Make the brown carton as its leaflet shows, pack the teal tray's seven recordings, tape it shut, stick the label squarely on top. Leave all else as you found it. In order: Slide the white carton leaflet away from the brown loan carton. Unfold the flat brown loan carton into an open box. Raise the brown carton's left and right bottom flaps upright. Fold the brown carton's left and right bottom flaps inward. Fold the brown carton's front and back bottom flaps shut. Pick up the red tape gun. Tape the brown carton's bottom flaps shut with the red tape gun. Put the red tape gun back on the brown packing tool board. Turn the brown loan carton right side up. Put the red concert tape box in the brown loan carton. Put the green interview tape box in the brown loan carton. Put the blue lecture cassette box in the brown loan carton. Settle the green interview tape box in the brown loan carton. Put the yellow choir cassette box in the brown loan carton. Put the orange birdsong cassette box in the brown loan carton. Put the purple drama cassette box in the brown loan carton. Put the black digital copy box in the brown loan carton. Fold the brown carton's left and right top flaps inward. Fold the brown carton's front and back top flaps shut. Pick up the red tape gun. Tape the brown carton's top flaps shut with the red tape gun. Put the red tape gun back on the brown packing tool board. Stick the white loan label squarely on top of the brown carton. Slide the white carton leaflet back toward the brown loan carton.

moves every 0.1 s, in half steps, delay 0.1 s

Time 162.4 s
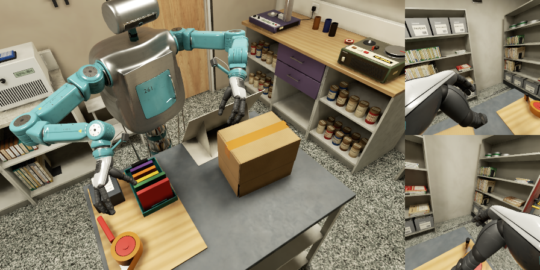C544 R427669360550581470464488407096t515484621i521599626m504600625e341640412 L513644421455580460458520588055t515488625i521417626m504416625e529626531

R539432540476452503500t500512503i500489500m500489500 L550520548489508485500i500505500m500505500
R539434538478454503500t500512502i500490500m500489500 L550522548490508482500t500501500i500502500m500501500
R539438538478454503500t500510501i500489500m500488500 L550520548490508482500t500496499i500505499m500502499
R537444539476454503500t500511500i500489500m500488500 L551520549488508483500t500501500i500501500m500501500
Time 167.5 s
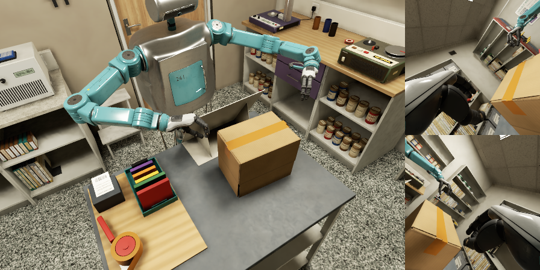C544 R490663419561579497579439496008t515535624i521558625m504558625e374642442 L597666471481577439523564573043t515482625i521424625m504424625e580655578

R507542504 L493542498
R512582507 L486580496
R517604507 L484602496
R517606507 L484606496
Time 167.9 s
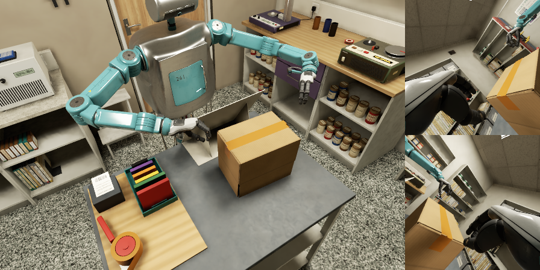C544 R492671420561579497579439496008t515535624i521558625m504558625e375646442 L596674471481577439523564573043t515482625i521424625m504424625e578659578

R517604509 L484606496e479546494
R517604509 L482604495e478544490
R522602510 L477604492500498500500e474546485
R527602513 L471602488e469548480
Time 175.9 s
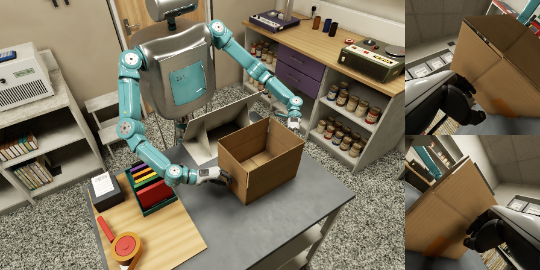C544 R510719404562579503578438503008t515535624i521558625m504558626e412678446 L588722454487577437515564575043t515482624i521424625m504424625e562680557

L499500498
hold
hold
R482462489 L511478507
R464422477501502502500 L521454515e527480525
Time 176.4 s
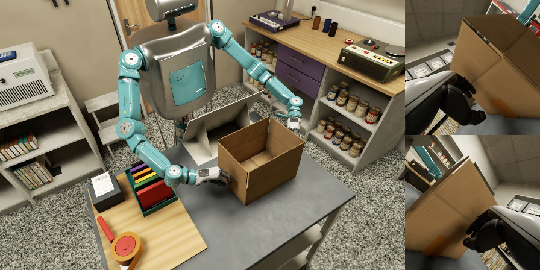C544 R509719404562579503579438503008t515535624i521558625m504558626e412678446 L588722454487577437515564575043t515482624i521424625m504424625e562680557

R457398475502510506500 L529442519e531472528
R466400483505518511500 L526444517
R480402489508526514500 L522448512
R489408493512530517500e452396466 L517450509
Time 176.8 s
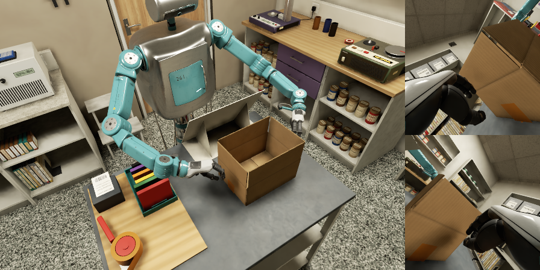C544 R502701399558581500581442497008t515535624i521558625m504558626e399668441 L593712457487577437515564575043t515482624i521424625m504424625e567676562

R488414493512534519500t500495500i500505500m500505500 L513452509
R476420489514536519500t500491500i500508500m500509500 L511450507
R464428484515536516500 L510446505
R439450470515532514500 L507442504
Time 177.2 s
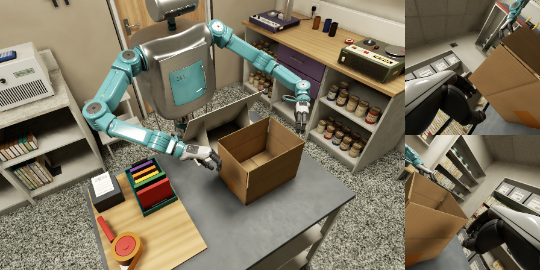C544 R498683397546588494585454474016t515531624i521562625m504562626e391645436 L596701459487577437515564575043t515482624i521424625m504424625e571671566

R416476458514528512500 L507438502
R401496457514526511500 L505436503e521464515
R398500460512524511500 L502436506502500499500t500498500i500502500m500502500
R397502464510522512500e447484524 L498436509506496500500t500492500i500508500m500508500
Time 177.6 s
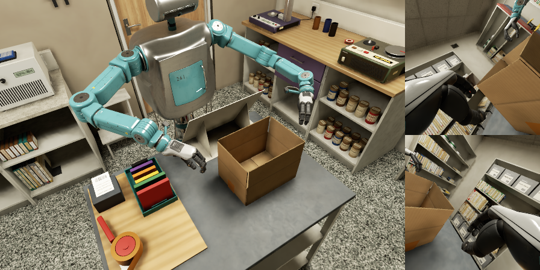C544 R482677390537593494580465452025t515527624i521566625m504567626e381638438 L597689460487577437515564575043t515482624i521424625m504424625e575665569

R398504466510522512500e451486525 L492436509513492500500t500488500i500511500m500511500
R395508471510522512500e452490527 L482446510519488501500t500489500i500511500m500512500
R394512474510520512500e452492529 L474458512523486499500t500489500i500511500m500512500
R395514477508520512500 L471468513525484501500t500498499i500501500m500501500
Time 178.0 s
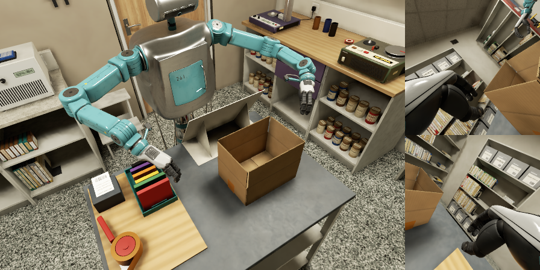C544 R460678383529596496574475437025t515527624i521566625m504567626e370635443 L596676462490582443511558581022t515472625i521434625m504435625e579654574

R396516481506520513500 L471474513525482501500t500493498i500504499m500502499
R395522486506520513500 L469478514526482503500t500497500i500504500m500503500
R394526488506520513500 L469478514526482503500t500499500i500502500m500502500
R395526490506520513500 L471478513525482501500t500495499i500504499m500503500
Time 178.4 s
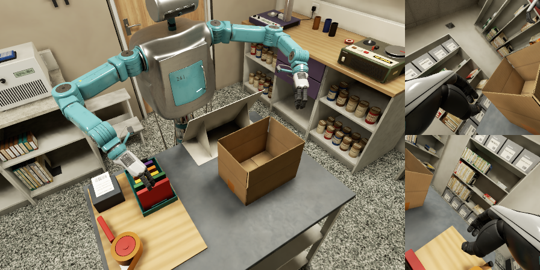C544 R438681380520598497566484426025t515527624i521566625m504567626e361634450 L590671465496591458501542591009t515465623i521440625m504440625e582642578

R395528492505518515500 L471478513527482500500t500501500i500500501m500499500
R396530494505518515500 L470478511527482500500t500497500i500502500m500501500
R396532496503518516500 L470478511525482501500t500502501i500500501
R398530500503520516500 L470478511525482501500t500499500i500502499
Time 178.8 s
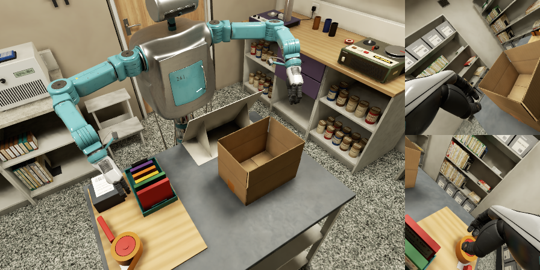C544 R416687378510599499556493418025t515527624i521566625m504567626e355634457 L584667469501597475489525596006t515464624i521442626m504441625e583635575

R404528502503518516500 L472480513525484501500t500494498i500505498m500503499
R438518502 L481486508517490501500t500500501i499500500m500501500
R477508499501504504500 Lt500502501i500498501
Lm500499501
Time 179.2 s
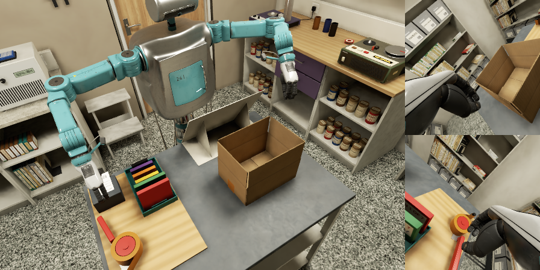C544 R397693379501600500547499412025t515527624i521566625m504567626e350633462 L579663472502600491478509597001t515460623i521445624m504444625e582630570

hold
hold
B500504501
B502515502
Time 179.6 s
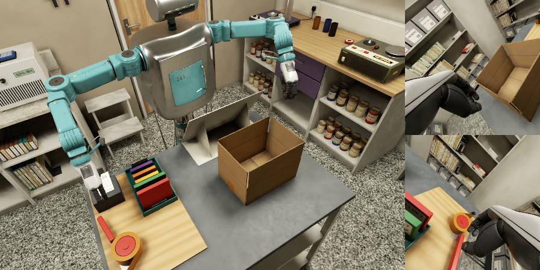C544 R397693378500600500546500411025t515527624i521566625m504567626e350634462 L579663472502600491478509597006t515464624i521443625m504443625e582630570

R503498503 B504530505
B506543507
B507552509
B507555509
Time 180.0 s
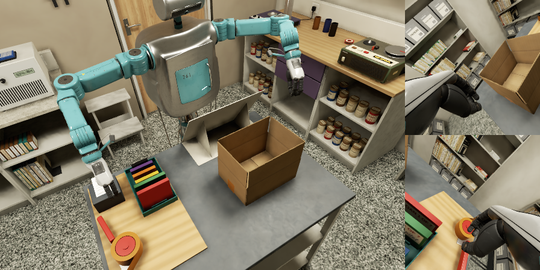C544 R409693383501600500548500412025t515527624i521566625m504567626e361633466 L589663479502600492477509597006t515464624i521443625m504443625e592630577

B506552508
B505544507
B504532506
R495502497500500500500 B503517503
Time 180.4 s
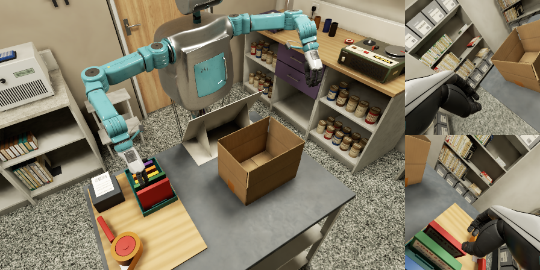C544 R433693394500600500550500413025t515527624i521566625m504567626e383633475 L612663494502600491474509596006t515464624i521443625m504443625e611630592

R494504495
hold
hold
hold
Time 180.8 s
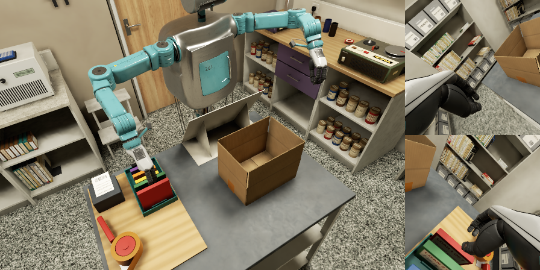C544 R437693395500600500550500413025t515527624i521566625m504567626e388633477 L615663496502600492474509596006t515464624i521443625m504443625e615630595

hold
hold
hold
hold
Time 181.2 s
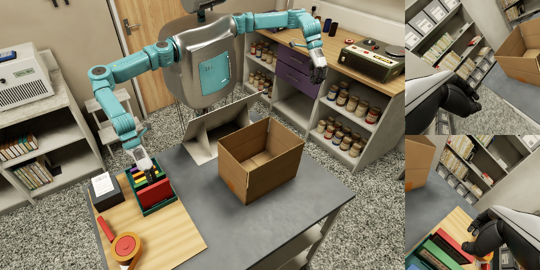C544 R437693395500600500550500413025t515527624i521566625m504567626e387633477 L615663496502600492474509596006t515464624i521443625m504443625e614630595

hold
hold
hold
hold
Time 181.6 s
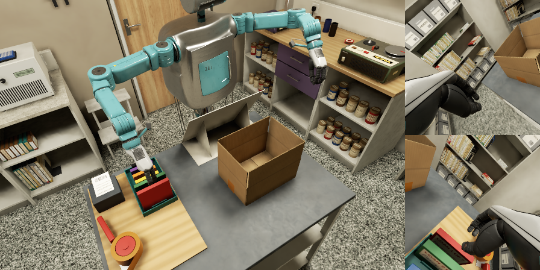C544 R437693395500600500550500413025t515527624i521566625m504567626e388633477 L615663496502600492474509596006t515464624i521443625m504443625e615630595

Re498510501 Le498500501
hold
hold
hold
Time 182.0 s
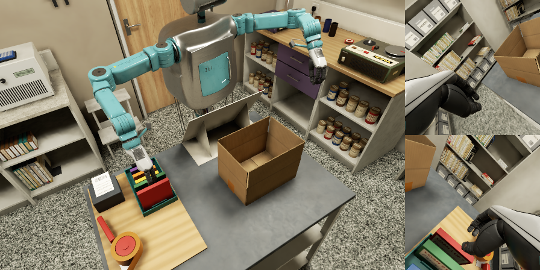C544 R437693395500600500550500413025t515527624i521566625m504567626e387635477 L615663496502600492474509596006t515464624i521443625m504443625e615630595

hold
hold
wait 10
R499546504
R498588507500502500500
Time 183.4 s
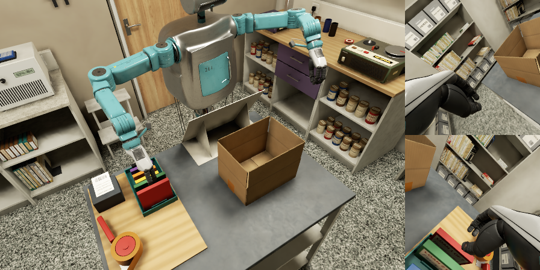C544 R437693395500600500550500413025t515527624i521566625m504567626e387635477 L615663496502600492474509596006t515464624i521443625m504443625e615630595

R498596507
R499574502
R501542502
hold
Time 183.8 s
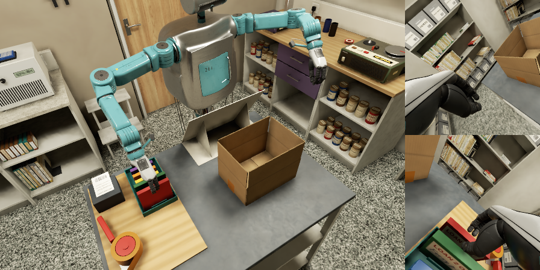C544 R437710396500600500549500413025t515527624i521566625m504567626e389636475 L615663496502600492474509596006t515464624i521443625m504443625e615630595

hold
Rt500504500i500497500m500496500
Rt500506500i500495500m500494500
Ri500495500m500494500
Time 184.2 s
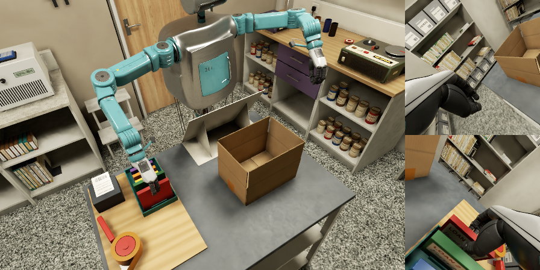C544 R437712397500600500549500413022t515529624i521565626m504565626e390636474 L615663496502600492474509596006t515464624i521443625m504443625e615630595

Rt500505500i500494500m500494499
Rt500504500i500494500m500494499
Rt500501500i500498500m500499500
Rt501507498i500497499m500498499
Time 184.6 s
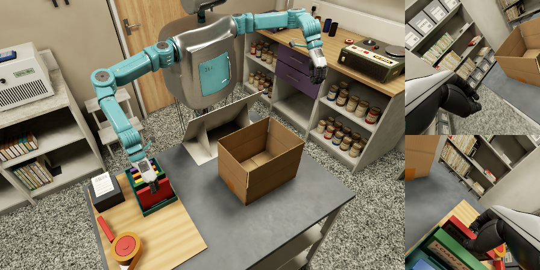C544 R437712397500600500549500413013t515531625i521559626m504559626e390636474 L615663496502600492474509596006t515464624i521443625m504443625e615630595

Rt501514496i500494497m500496498
Rt502517494i500490496m500494497
hold
Rt501516494i499489496m501493497
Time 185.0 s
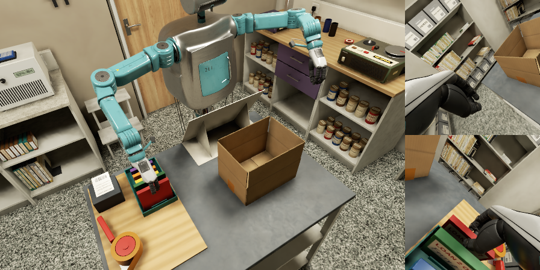C544 R437712397500600500549500413011t515534624i522559625m504560626e390636474 L615663496502600492474509596006t515464624i521443625m504443625e615630595

hold
Rt501516495
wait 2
R500454500
R501410498499502498500
R506386494496506495500
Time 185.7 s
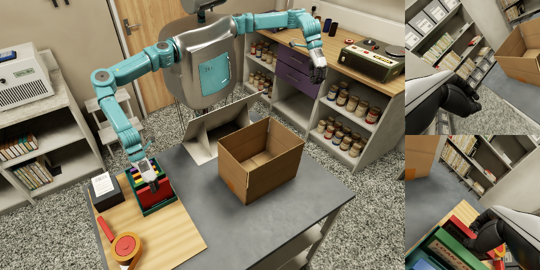C544 R437709397500600500549500413011t515533624i521559625m504559625e389636475 L615663496502600492474509596006t515464624i521443625m504443625e615630595

R514388490493510492500
R517390487490512488500
R519392486490514488500
R529394491497520489500
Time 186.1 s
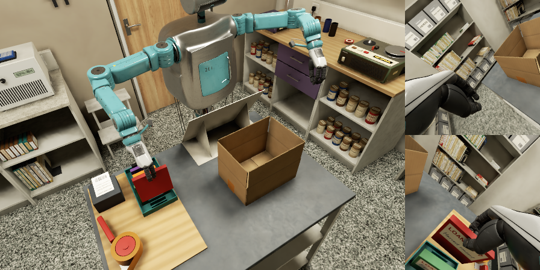C544 R440686394506600495544493410011t515533624i521559625m504559625e386634478 L615663496502600492474509596006t515464624i521443625m504443625e615630595

R545402497503526491500
R568426504513536496500
R586450514525544499500
R596468519529548500500e579488430 Le502500499
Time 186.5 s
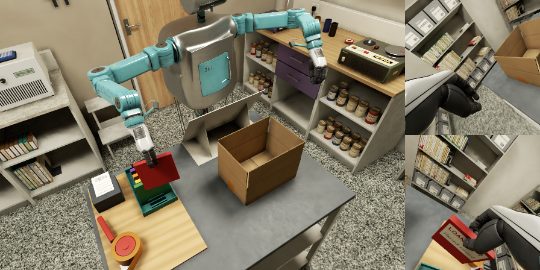C544 R449667394511599496526493404011t515533624i521559625m504559625e390633474 L615663496502600492474509596006t515464624i521443625m504443625e615630595

R597478523534548500500e592482430
R595478524534548502500e601478434
R595482524534548502500e610478442
R595482524534548502500e615474451
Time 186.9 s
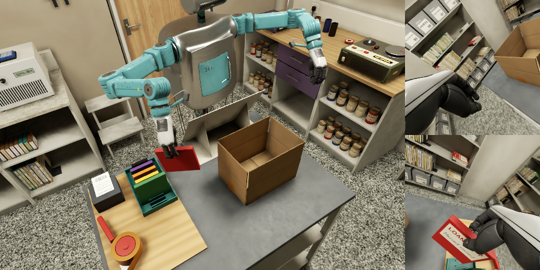C544 R468661399513598515492516402011t515533624i521559625m504559625e408630459 L615663496502600492474509596006t515464624i521443625m504443625e615630595

R595482524534548502500e618472462
R594482526534546502500e622472474 Le500496500
R594482526534546500500e621476484
R597486529529544500500e612468497
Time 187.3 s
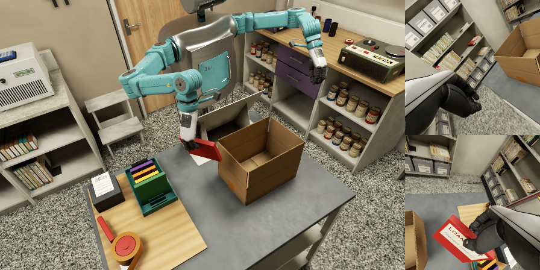C544 R486657403519593531463536414011t515533624i521559625m504559625e432624451 L615663496502600492474509596006t515464624i521443625m504443625e614629595

R599488537525540499500e600460507
R597494544513534496500e580476507
R597500550506528494500e559494509
R593508553500522492500e547506504
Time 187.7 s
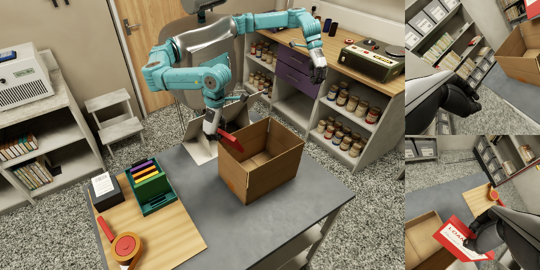C544 R509654412532586541439551440011t515533624i521559625m504559625e453618451 L616663496502600492474509596006t515464624i521443625m504443625e615629595

R594510555498520492500e544506508 Le501504502
R595508557495518491500e545502509
R593510558495518491500e552502512
R593512558497518490500
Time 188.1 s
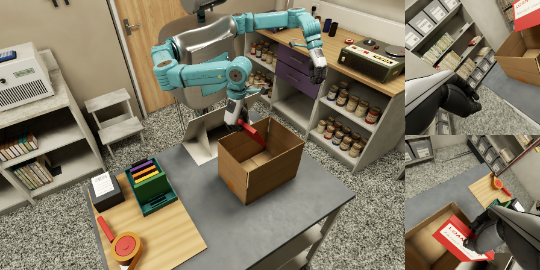C544 R529656423542584534434554448011t515533624i521559625m504559625e463619453 L615663496502600492474509596006t515464624i521443625m504443625e615629595

R589522552498518492500
R573548541501514496500
R550576527503510497500
R526598511504504501500
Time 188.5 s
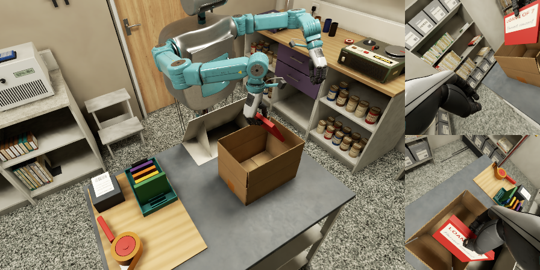C544 R548662433549583527430556456011t515533624i521559625m504559625e475622456 L616663496502600491474509596006t515464624i521443625m504443625e615630595

R511608501504502501500e506550498
R501610498e499550496
R498610499e499558496
R498612501
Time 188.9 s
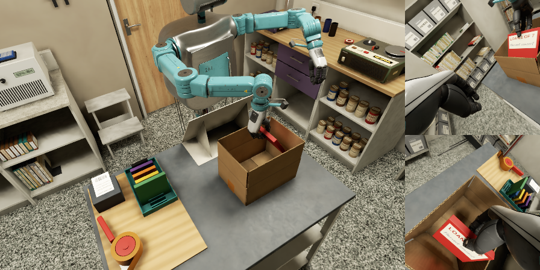C544 R551683434550582528429557459011t515533624i521559625m504559625e477632456 L615663496502600491474509596006t515464624i521443625m504443625e615629595

R500610500500500500500
R500602500
R500592500
R498570501
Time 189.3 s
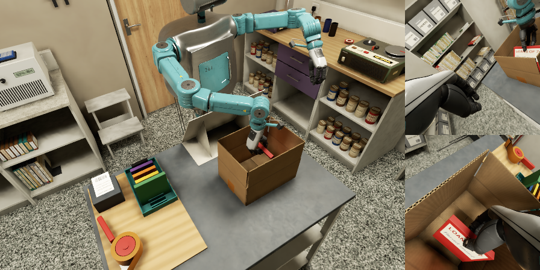C544 R551706434549582528429557459011t515533624i521559625m504559625e478645457 L616663496502600492474509596006t515464624i521443625m504443625e615629595

R498550499t501513496i500492497m500495498
R497528497t500504499i500497499m500498499
R492516494t500499500i500501500m500501500
R480516489t500499500i500501500m500501500
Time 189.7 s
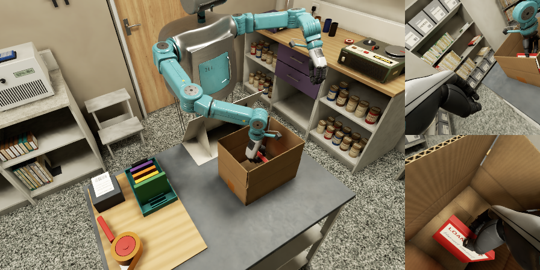C544 R551717434550582528429557459011t515533624i521559625m504559625e479651459 L615663496502600492474509596006t515464624i521443625m504443625e615629595

R473526485
R467534481m500501500
R467540481t500498500i500502500m500502500
R470544484t500491500i499509500m500509500e485514498
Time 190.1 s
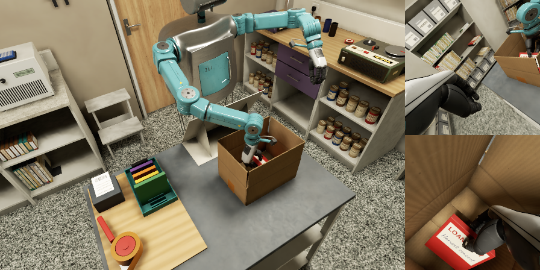C544 R546723431550582528429557459015t515531625i521561626m504561626e475653458 L615663496502600492474509596006t515464624i521443625m504443625e615629595

R475548487t500496500i499504500m500504500e492516500
R482548489t500494499i499508499m500506499
R484546490t500499500i500504499m500501499
R487526491t500497500i500506499m500503500
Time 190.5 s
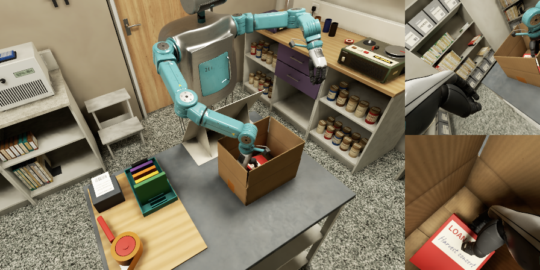C544 R541732428550582528429557459028t515525624i521568625m504568626e473657458 L615663496502600492474509596006t515464624i521443625m504443625e615629595

R487506491500500500500i500503500m500502500
R490498495i500500501m500502500
Ri500498501
hold
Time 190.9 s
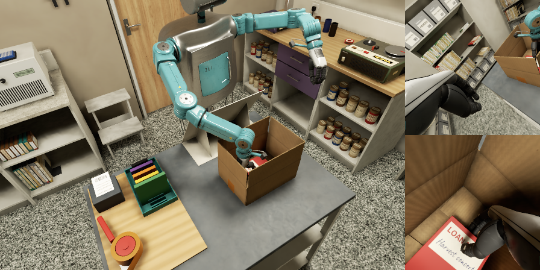C544 R538736427550582528429557459035t515523624i521574625m504572625e472659458 L615663496502600491474509596006t515464624i521443625m504443625e615629595

Rm500499500
hold
R500476500
R502430501
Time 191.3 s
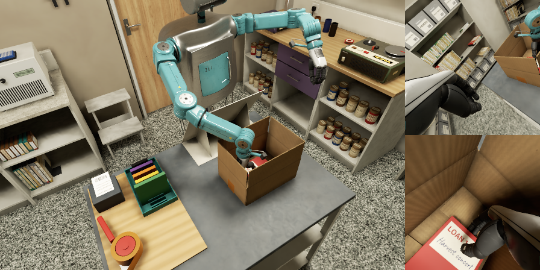C544 R538735427550582529429557459034t515523624i521571626m504571625e472659458 L615663496502600492474509596006t515464624i521443625m504443625e615629595

R502394501
R503384503e478438477
R503384503
R504384501
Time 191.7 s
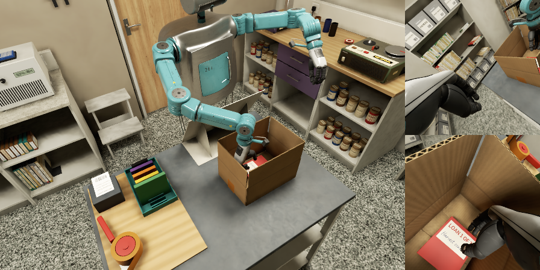C544 R538714427550582528429557459034t515523624i521571626m504571625e467650454 L615663496502600491474509596006t515464624i521443625m504443625e615629595

R502384501
R499386502
R489394497496492501500t500501500i501498500m500499500
R471408488488482502500t500505499i500496499m500498499
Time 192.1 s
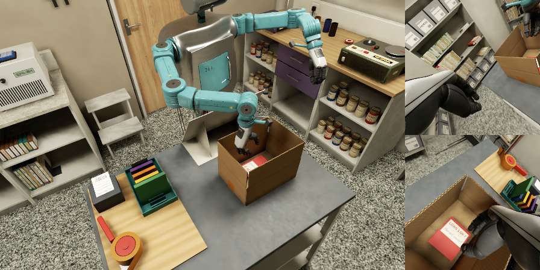C544 R538691427550582528429557458034t515523624i521571626m504571625e465639452 L615663496502600491474509596006t515464624i521443625m504443625e615629595

R454432478478468503500t500502500i500497500m500498500e447458489
R439460472468458505500t500502500i500498500m500499500
R432480468464454507500t501507499i500495499m500498500
R429488467464452505500t501500500i500499500m500499500
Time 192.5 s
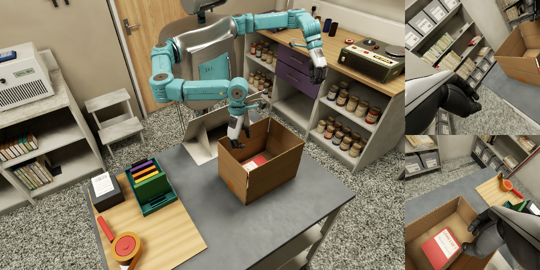C544 R528678423541588523441545433028t515526624i521568625m504569625e456630450 L615663496502600491474509596006t515464624i521443625m504443625e615630595

R429490467464452505500t500505499i500496499m500498499
R430488469464452505500t499498501i500501501m500499501
R428488468464452505500t500502500i500499500m500499500
R423490465466450506500t500498501i500502501e396502521
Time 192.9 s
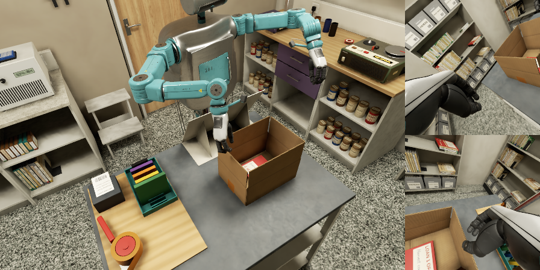C544 R513676416531594512467522408023t515529624i521565625m504567625e437630450 L615663496502600491474509596006t515464624i521443625m504443625e615630595

R412494464471452507500t500498500i500501500e396502529
R402498465480458508500
R393504465486464510500t500499500
R393506463493470512500
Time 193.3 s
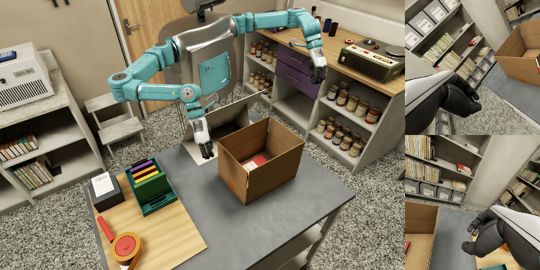C544 R493675408524597503498503400025t515527624i521566625m504567625e416631456 L615663496502600491474509596006t515464624i521443625m504443625e615629595

R393506463498474513500
R391508466500474513500
R392508468500474513500
R392508468498476513500
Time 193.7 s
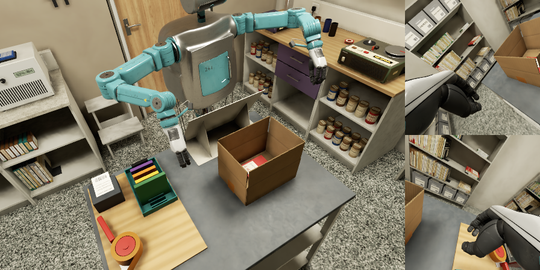C544 R471677401514599504518502402025t515527624i521566625m504567625e401633464 L615663496502600491474509596006t515464624i521443625m504443625e615629595

R393512470498476513500
R392520474498474513500
R399536491497474511500
R412556514495476510500e460510546
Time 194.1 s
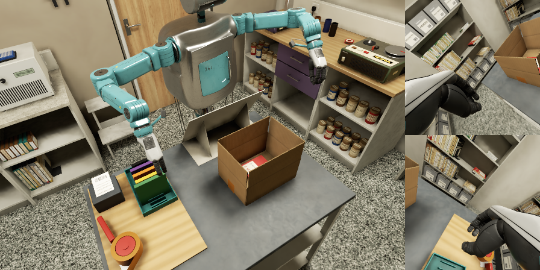C544 R448680396505600505535503406025t515527624i521566625m504567625e392633472 L615663496502600491474509596006t515464624i521443625m504443625e615629595

R427574537494480506500e455514553
R442584551493482504500e457512557 Le500506500
R461568543494486502500e469504543
R482534524e485500519
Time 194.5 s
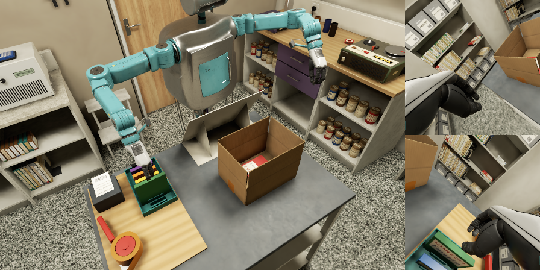C544 R435694402500600501547501412025t515527624i521566625m504567625e383636482 L615663496502600491474509596006t515464624i521443625m504443625e615630595

Re497500503
hold
hold
R500534500
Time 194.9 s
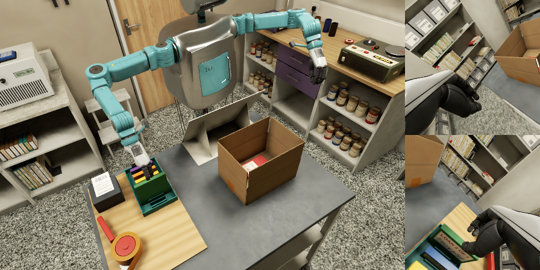C544 R433698405500600500549500413025t515527624i521566625m504567625e382636485 L616663496502600492474509596006t515464624i521443625m504443625e615630595

R500566500
R500572500
R499552498
R500528500
